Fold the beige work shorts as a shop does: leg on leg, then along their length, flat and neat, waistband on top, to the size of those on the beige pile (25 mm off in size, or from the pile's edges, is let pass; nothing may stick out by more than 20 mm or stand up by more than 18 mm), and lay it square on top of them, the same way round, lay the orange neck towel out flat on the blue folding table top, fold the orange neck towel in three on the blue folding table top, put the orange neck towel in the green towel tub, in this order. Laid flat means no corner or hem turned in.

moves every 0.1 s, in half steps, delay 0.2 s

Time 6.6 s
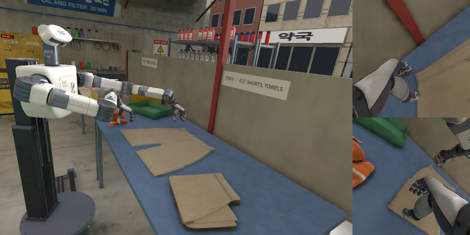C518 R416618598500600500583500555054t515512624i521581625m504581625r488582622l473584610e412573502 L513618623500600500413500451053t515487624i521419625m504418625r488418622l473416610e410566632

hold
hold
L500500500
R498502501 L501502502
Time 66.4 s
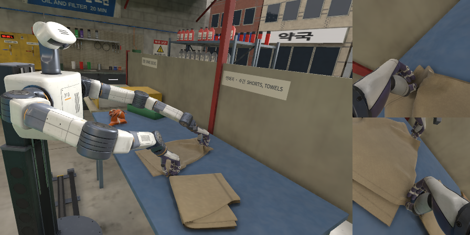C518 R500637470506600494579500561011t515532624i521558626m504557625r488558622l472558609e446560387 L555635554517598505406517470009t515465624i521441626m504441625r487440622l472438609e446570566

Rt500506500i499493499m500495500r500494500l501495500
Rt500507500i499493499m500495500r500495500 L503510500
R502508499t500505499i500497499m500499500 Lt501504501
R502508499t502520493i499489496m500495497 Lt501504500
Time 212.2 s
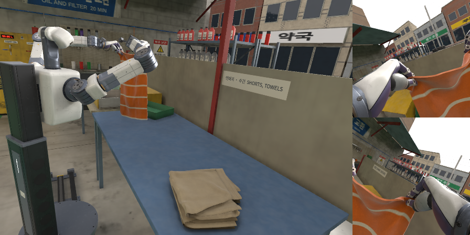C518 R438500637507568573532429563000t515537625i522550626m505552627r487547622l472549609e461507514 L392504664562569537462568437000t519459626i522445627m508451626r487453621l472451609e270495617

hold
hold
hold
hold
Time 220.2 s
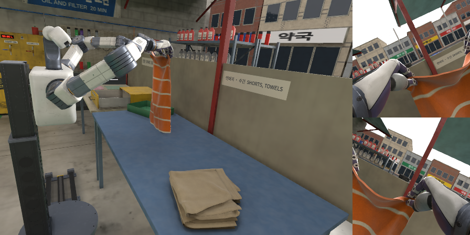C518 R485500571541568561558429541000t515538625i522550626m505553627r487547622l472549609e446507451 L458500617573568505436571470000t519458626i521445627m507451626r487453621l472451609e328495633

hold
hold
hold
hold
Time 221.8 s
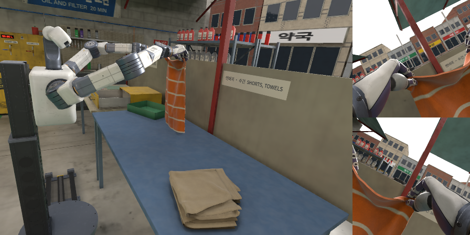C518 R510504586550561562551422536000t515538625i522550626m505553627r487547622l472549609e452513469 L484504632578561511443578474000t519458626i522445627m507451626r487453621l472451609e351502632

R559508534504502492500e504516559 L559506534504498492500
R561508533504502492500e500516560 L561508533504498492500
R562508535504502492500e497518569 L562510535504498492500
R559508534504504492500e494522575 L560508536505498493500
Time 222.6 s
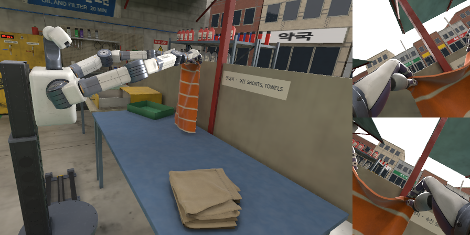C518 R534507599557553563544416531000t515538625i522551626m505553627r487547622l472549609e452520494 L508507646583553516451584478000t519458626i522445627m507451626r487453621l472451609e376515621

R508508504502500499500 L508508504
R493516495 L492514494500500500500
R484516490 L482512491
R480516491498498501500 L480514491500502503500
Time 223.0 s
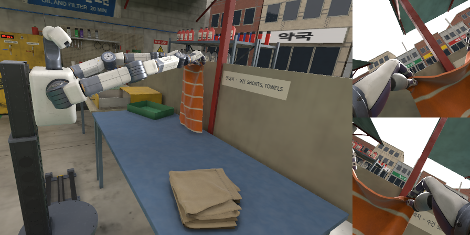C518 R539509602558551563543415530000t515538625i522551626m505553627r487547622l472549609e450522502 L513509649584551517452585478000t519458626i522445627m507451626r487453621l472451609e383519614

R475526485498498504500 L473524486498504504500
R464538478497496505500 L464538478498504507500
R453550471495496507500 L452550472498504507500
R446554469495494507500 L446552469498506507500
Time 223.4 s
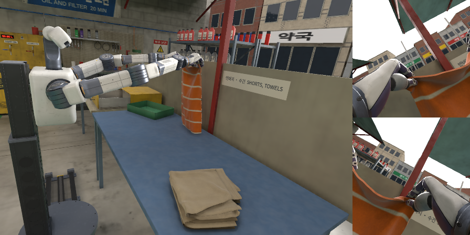C518 R535512600557553564544416531000t515538625i522551626m505553627r487547622l472549609e454525494 L509513646583553516451584478000t519458626i521445627m507451626r487453621l472451609e377521624

R441560466494494508500 L442560467496508508500
R438570465494492508500 L438568465495508509500
R437576464492492509500 L436576462495508509500
R436580462493492511500 L433582462496508511500
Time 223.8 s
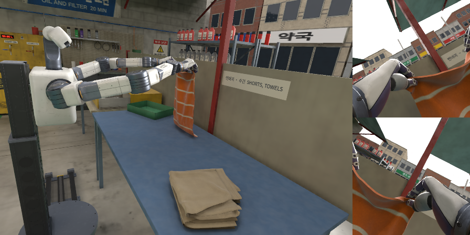C518 R525523594552557563546419535000t515538625i522551626m505553627r487547622l472549609e458530479 L499523641581557512446582479000t519458626i522445627m507451626r487453621l472451609e365527637

R431584461493492511500 L431586461495508512500
R431586461492492509500 L431586461495508512500
R431586461492492509500 L431588461495508512500
R431586461492494509500 L433588462496508511500
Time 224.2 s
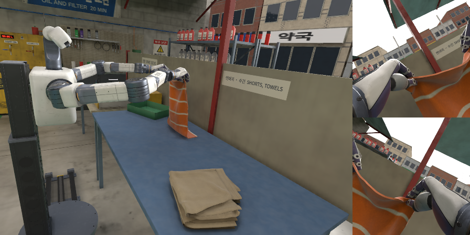C518 R512539586546562563549423540000t515538625i522551626m505553627r487547622l472549609e459537465 L485539633578562507440577479000t519458626i522445627m507451626r487453621l472451609e353534645

R434584464492494509500e493524451 L436584462497506513500e457550520
R438580465492494509500e493526457 L438580465497506513500e457552517
R446570469494494508500e493538459 L446572469496506511500
R456560474494494508500e493552469 L456560474496506508500e478518505
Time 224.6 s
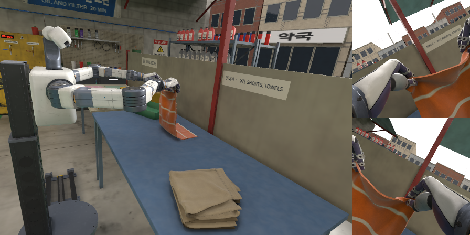C518 R499554579540567562551427545000t515538625i522551626m505553627r487547622l472549609e458544454 L473553626574567502435573480000t519458626i522445627m507451626r487453621l472451609e343542651

R472538484e495540481 L473538483e481524505
R489518493e498518494 L486516493
Re500502500
hold
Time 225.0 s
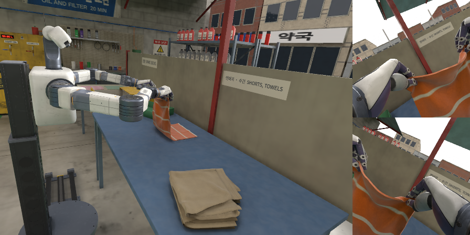C518 R488567573534572561553432551000t515538625i522551626m505553627r487547622l472549609e457553448 L462567620570572499430568481000t519458626i522445627m507451626r487453621l472451609e337549653

hold
hold
L502500499
hold
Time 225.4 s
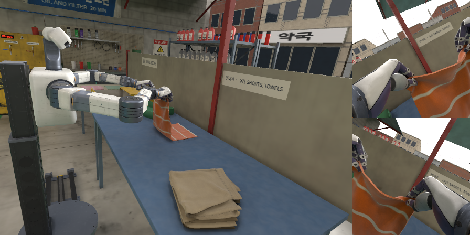C518 R488568573534572561553432551000t515538625i522551626m505553627r487547622l472549609e457553448 L462568620570572498429568481000t519458626i522445627m507451626r487453621l472451609e336550653

hold
hold
hold
hold
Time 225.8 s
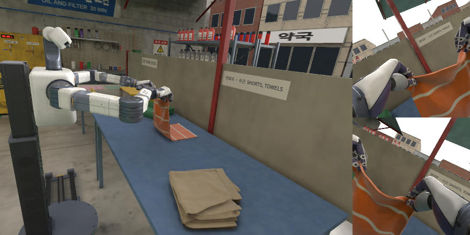C518 R488568573534572561553432551000t515538625i522551626m505553627r487547622l472549609e457553448 L462568620570572498429568481000t519458626i522445627m507451626r487453621l472451609e336550653

hold
hold
hold
hold
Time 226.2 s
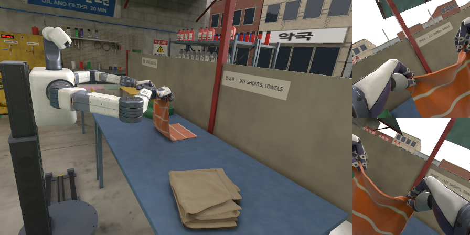C518 R488568573534572561553432551000t515538625i522551626m505553627r487547622l472549609e457553448 L462568620570572498429568481000t519458626i522445627m507451626r487453621l472451609e336550653

hold
hold
hold
hold
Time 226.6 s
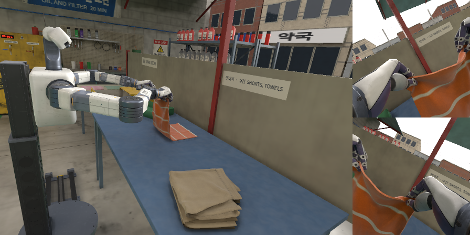C518 R488568573534572561553432551000t515538625i522551626m505553627r487547622l472549609e457553448 L462568620570572498429568481000t519458626i522445627m507451626r487453621l472451609e336550653

hold
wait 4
R484520490497498503500e495524488 L484522493500502503500e488518502
R466542481495494504500e489552478 L466544484498506507500e473540504
R452564472494492505500e483568470 L451564478498508510500e461556503
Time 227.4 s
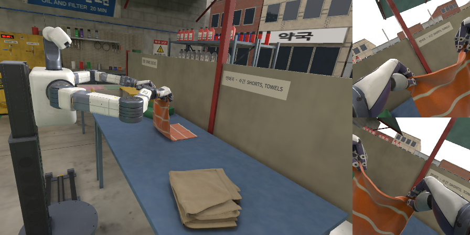C518 R488568573534572561553432551000t515538625i522551626m505553627r487547622l472549609e457553448 L462568620570572498429568481000t519458626i522445627m507452626r487453621l472451609e336550653

R445572468492492506500e478572467 L443572474498508510500e454558501
R440580464491492508500e471574462 L435582471498508510500e450560499
R436584462492490509500e465576461 L431584469497510513500e442560496
R431586461492490509500e459574459 L429586467497510513500e441558494
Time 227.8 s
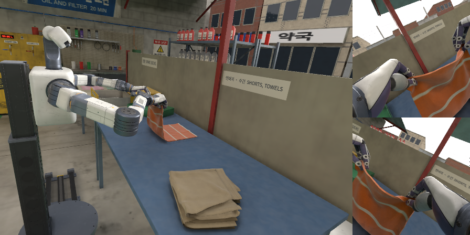C518 R478581567528576559553437557000t515538625i522550626m505553627r487547622l472549609e454565443 L452581615565576494424563484000t519458626i522445627m507452626r487453621l472451609e330560653

R431584461491490508500e456568459 L428582466497512513500e440554490
R431580461489490509500e453562461 L428580466497512513500e440548487
R431578461489490509500e451556462 L428578466497510513500e440544484
R431576461489490509500e448550462 L428578466499510514500e442538483
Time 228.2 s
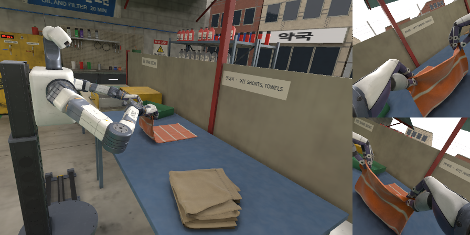C518 R466596560521580556552442563000t515538625i522550626m505553627r487547622l472549609e446579435 L439596609559580489419558487000t519458626i522445627m507452626r487453621l472451609e318571652

R433574462491490508500e447546463 L428574466499510514500e444532482
R434570464491490508500e448540465 L431570469499510514500e444526482
R437566464491490508500e448536468 L435564468499510511500e448524481
R441560466489494506500e440542471 L439560470499506511500e448530475
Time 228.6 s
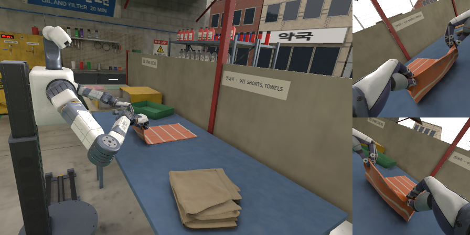C518 R452611552512585552551450570000t515538625i522550626m505553627r487547622l472549609e436590427 L424611602550585484414550493000t519458626i522444627m507452626r487453621l472451609e306579649

R442556467489496506500e430552477 L440556471499502511500e449536469
R445550470492498506500e425554481 L444550473499502511500e448538465
R452544472492500506500e425548484 L448544475498502510500e452536464
R460536476493500504500e431540489 L457536479499500508500e458530467
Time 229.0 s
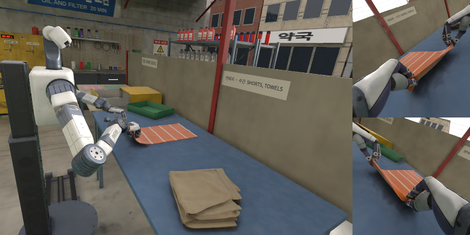C518 R438625545506589546550458576000t515538625i522550626m505553627r487547622l472549609e424598421 L410625596542589481409542496000t519458626i522444627m507452626r487453621l472451609e296585644

R466530481493500504500e441532491 L463530484501500507500e466522471
R477520488e462518495 L478520489
L492508496500500503500
hold
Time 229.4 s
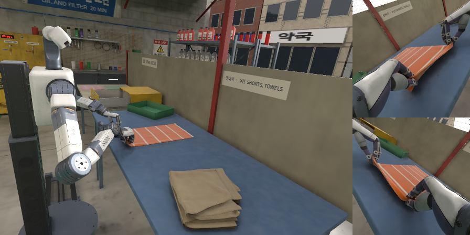C518 R430632540503591542551462578000t515538625i522551626m505553627r487547622l472549609e410607419 L401632592537591481407537497000t519458626i522444627m507452626r487453621l472451609e287592637

R503500500
hold
hold
hold
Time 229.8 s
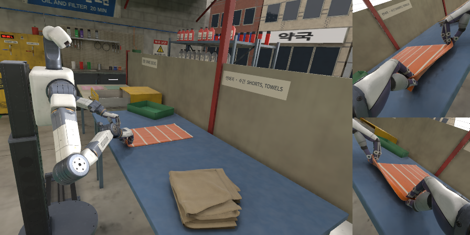C518 R430632540503591542551463578000t515538625i522551626m505553627r487547622l472549609e408608418 L401632591537591481407537496000t519458626i522444627m507452626r487453621l472451609e286592636

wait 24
R500500500498500501500 L499500498i497525489
R498502501497500503500t504533484i498484493m499492495r500504500l499504501 L496500498501500502500t500465483i498518492m498506495r500495501l499496501e496506495
R494502499494496502500t501508495i499504499m498509499r499518502l497515502 L493500495502502506500t497493496i499498499m497491500r499482502l497483502e499506496
R491500495491494502500t501483500i500524500m499523499r499527501l499527501 L491500495502504509500t496521499i500483499m498477501r499473501l500471500e504500502
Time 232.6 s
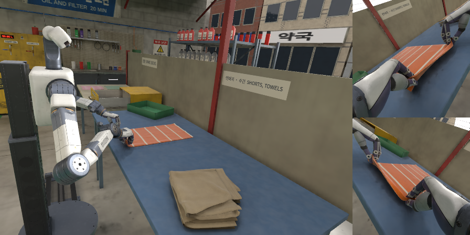C518 R430632540503591541551463578000t515538625i521551626m505553627r487548622l472549609e408608419 L401633591537591481407537497000t519458626i522444627m507451626r487453622l472451609e286592636

R489498493488492502500t501474500i502527499m500520500r500527500l500524499 L489498493502508509500t496525499i499479498m498470501r500478500l501477499
R488498492488492502500t501473501i501523499m501515499r501514498l503516498 L486500493503508510500t497530499i499481498m499477499r502489499
R487498490488492502500t500488499i500509499m500508499r501507498l502508498 L486498493503508510500t499515499i499490499m499490499r501492499l501493499
R487498490490492500500t500498500 L486496493506508511500i500497500m500498499l501495499
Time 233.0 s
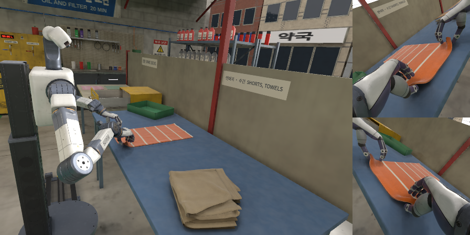C518 R428633539500594535548469582039t515520625i521575626m504573626r487577623l471576610e411606419 L399633590531593481405532500035t516476625i521426626m505425626r486426623l471424610e286592637

R488496492490492500500i500499500r500501500 L486496493506510511500t500501500m500501500
R489494493488490502500 L488496495506510511500i500501500
R493492495488494502500 L492492496505506509500i500501500
R496490498489498499500 L494490499505502509500t500499500
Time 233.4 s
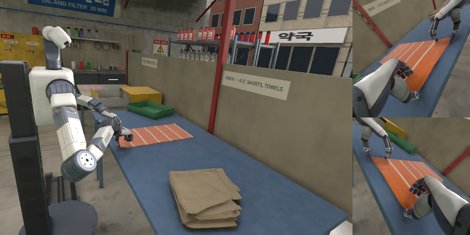C518 R425632537497596528544476587051t515514625i521580625m504579625r487580622l472582609e415604419 L396632589523596484403525507051t515486624i521420625m504420625r487420622l472418609e288589639

R497486500489500499500 L499486498506498511500
R498482501489502499500 L502482499506498511500e526500510
R503476503488504502500 L504474499505498509500
R504470505488504502500 L504470502505496509500
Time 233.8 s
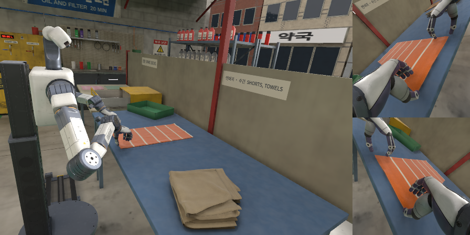C518 R425630536497598522542482589050t515514625i521579625m504579625r487580622l472582609e419604422 L394630589517598487402519509050t515486624i521421625m504421625r487420622l472418609e291589641

R508466506488504502500 L507466502506494511500
R510466510489506499500 L508466504506494511500
R512472508490506498500 L511470504506494508500
R509478508492504499500 L509476505505496506500
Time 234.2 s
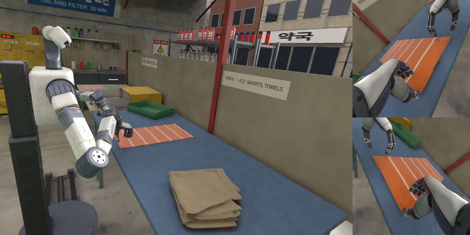C518 R426624536497599513545490589050t515514625i521579625m504579625r487580622l472582609e424605429 L395624589510599491401511507050t515486624i521421625m504421625r487420622l472418609e297589642

R505488503 L505486503
R501494502
hold
hold
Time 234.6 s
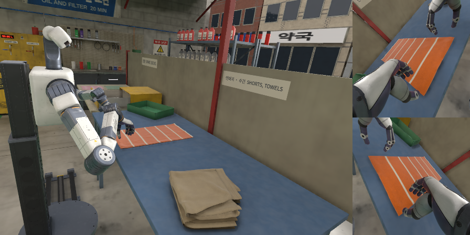C518 R427620538498600509547493588050t515514625i521579625m504579625r487580622l472582609e428606436 L397620590507600494400507505050t515486624i521421625m504421625r487420622l472418609e303591643

hold
hold
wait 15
R507510499499508498500t500504499i500496500m500496500r500496500l500496500 L514512501501492502500t500496500i500504500m500504500r500504500l500504500
R514520501497516500500t500510499m500498500 L528524503501486504500t501491500m500502500
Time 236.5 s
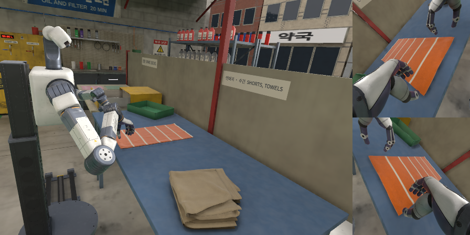C518 R427620538498600509547493588050t515514625i521579625m504579625r487580622l472582609e428606436 L396620590507600494400507505050t515486624i521421625m504421625r487420622l472418609e304591643

R518528506496526501500t500503500m500497500 L528530503499476506500t500497500m500503500
R515530509497532503500t501511499i500494500m500497500e481534531 L518530503499470506500t500489498i500506499m500504499
R507528505497534503500t500498500i500499500m500499500e474538532 L508528501501466504500t499502500i501500500m500501500
R500526503497534503500i500501500e482530528 L503528500501464504500i500499500
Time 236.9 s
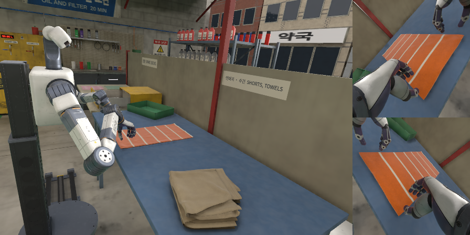C518 R429624538498600507555495583041t515521624i521576625m504577625r487576622l472578609e427608438 L400624590505600495400505496040t516480624i521424625m504423625r487424622l472422609e308596641

R498524501498530501500e515492516 L499526498500468503500
R497522503498528501500e573438507 L497524500500472500500
R496520501500524500500e601402510 L497522497500476500500e512510493
R497520497500522500500e600394518 L497520497500478500500e523484515
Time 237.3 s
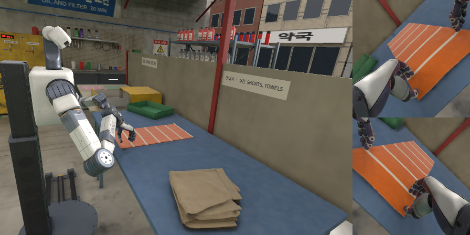C518 R430630539498600506574498567041t515519624i521575625m504576625r487576622l472578609e425613442 L401630591503600495405502470041t515481624i521425625m504425625r487424622l472422609e312604636

R499520496500518500500e573416520 L499518498500484500500e528462531
R502518496498512501500e545442517 L498516501500490500500e526452535
R500512497e522468511 L498510501e517464524
Re508486504 L498504501501498502500e509482511
